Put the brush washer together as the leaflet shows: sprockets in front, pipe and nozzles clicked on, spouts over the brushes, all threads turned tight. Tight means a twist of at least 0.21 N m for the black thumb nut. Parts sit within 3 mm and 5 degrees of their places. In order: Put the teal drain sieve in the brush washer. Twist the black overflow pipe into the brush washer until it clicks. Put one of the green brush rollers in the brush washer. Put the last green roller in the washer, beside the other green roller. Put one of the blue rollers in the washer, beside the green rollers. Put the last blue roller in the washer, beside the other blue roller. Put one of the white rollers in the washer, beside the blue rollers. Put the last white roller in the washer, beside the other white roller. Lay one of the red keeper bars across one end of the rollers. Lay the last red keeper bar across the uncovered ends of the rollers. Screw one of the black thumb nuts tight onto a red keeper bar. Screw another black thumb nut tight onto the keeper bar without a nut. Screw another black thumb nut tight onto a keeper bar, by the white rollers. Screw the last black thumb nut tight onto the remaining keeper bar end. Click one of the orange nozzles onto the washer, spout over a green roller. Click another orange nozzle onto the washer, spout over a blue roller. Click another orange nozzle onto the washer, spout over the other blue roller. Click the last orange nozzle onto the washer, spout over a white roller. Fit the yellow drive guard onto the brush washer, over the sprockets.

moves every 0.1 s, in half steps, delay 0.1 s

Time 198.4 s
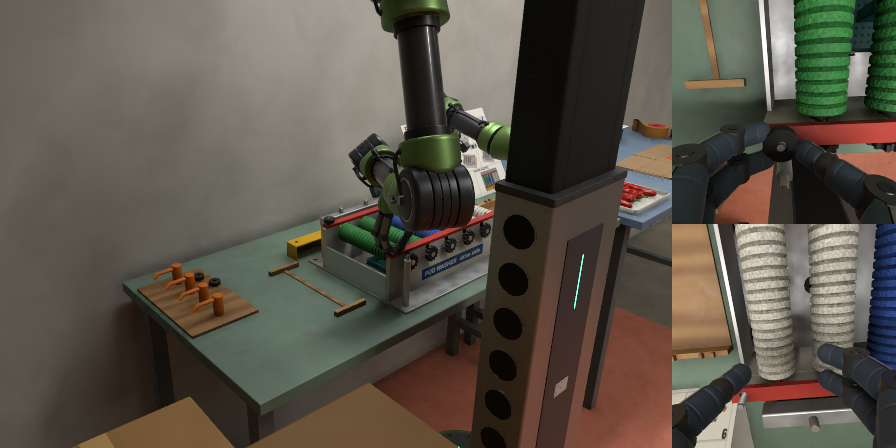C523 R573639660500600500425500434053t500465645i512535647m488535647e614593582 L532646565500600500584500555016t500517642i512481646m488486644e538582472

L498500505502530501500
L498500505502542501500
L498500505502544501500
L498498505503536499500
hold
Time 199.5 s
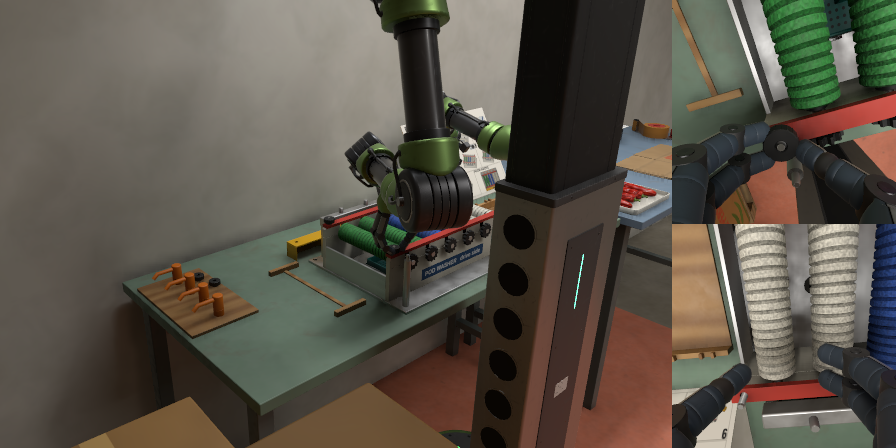C523 R573639660500600500425500434053t500465645i512535647m488535647e614593582 L532646564500600500594500533017t500517643i512480646m488486645e538584476

Lt500502500i500498500m500498500
Lt500503500i500497500m500497500
L500496500m500497500
L497478501m500497500
L488456501500500500500t500499500m500498500
L460442506500494500500m500499500
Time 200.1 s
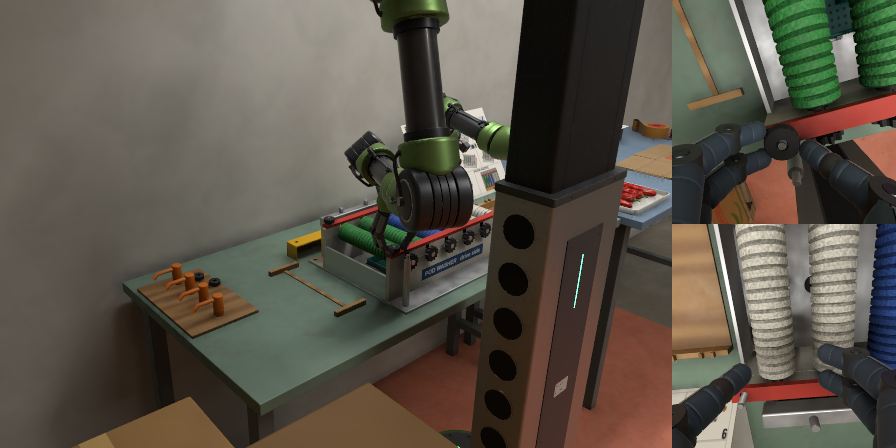C523 R573639660500600500425500434053t500465645i512535647m488535647e614593582 L532644564500600500594500533024t500521643i512477646m488483645e538584476

L423442512500488500500t500501501m500495501
L383462518500480500500t500504502i500499500m500494502
L354484523500472500500t500505502
L338508525499464502500i500498500m500496501
L329524525499460502500
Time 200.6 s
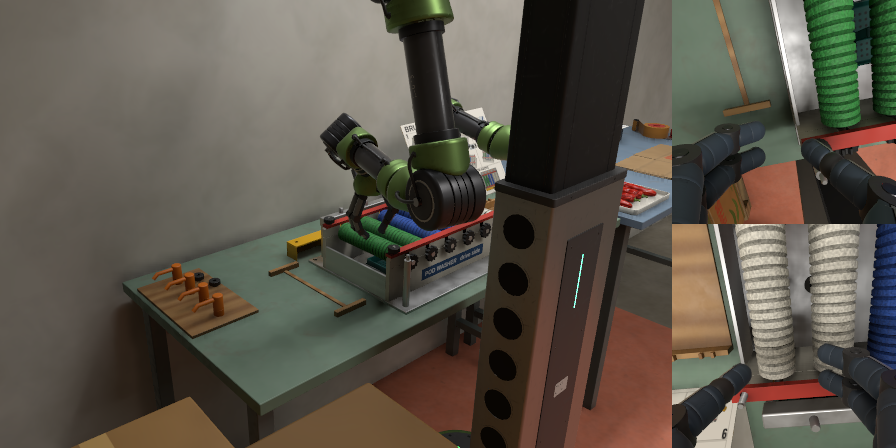C523 R573639660500600500425500434053t500465645i512535647m488535647e614593582 L513636568501600501590499544030t500524645i512476646m488477646e545588491

L329536525499456502500
L329542525499452502500t500501500
L332548524499450502500
L332552524499448502500
L334556525499450502500
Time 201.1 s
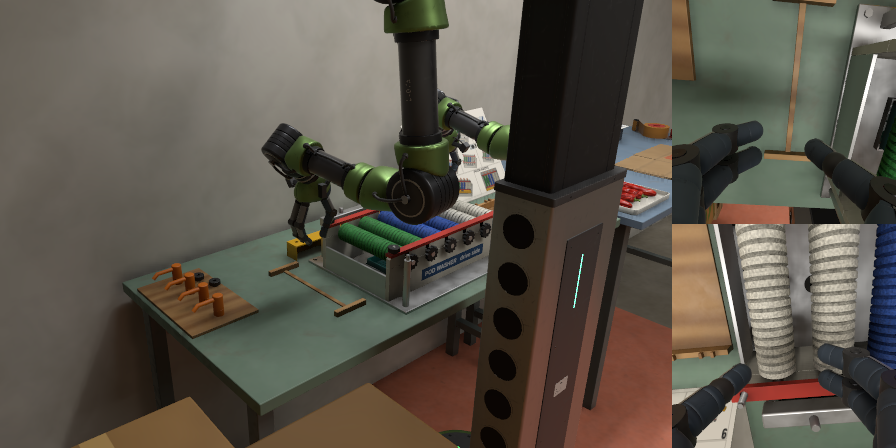C523 R573639661500600500425500434053t500465645i512535647m488535647e614593582 L479644573501600500571499570033t500526645i512475646m488475647e533593510

L336556524499450502500
L341556524498454504500
L348556522498458504500
L361552522500466504500
L376546519501472503500
